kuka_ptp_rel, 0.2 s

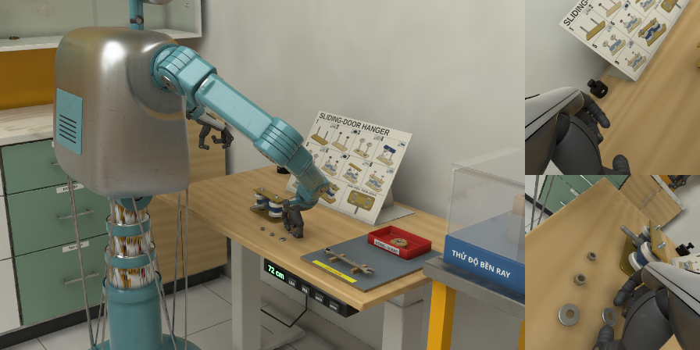R joints 42 58 -75 86 106 -36 -74, 388 -276 -5, 0 0 -100, 26 97 0, 19, tips 17 23 106, 17 71 107, 6 43 74. L joints 55 59 -78 125 28 -59 57, 427 194 141, 0 0 -100, -94 34 0, 27, tips 16 -18 106, 17 -76 107, 6 -44 74. Torso joints 323. Base. Camera -743 -1645 749, 57 76 -31, 80 -60 0

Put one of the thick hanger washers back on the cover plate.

R: PTP_REL {A1 0.00, A2 -0.05, A3 0.01, A4 -0.07, A5 0.02, A6 -0.02, A7 -0.04}
R: GRIP(14.6)
R: SET_thumb({thumb_x 1.2, thumb_y 5.3, thumb_z 0.2})
R: SET_index({index_x 0.1, index_y -4.2, index_z 0.7})
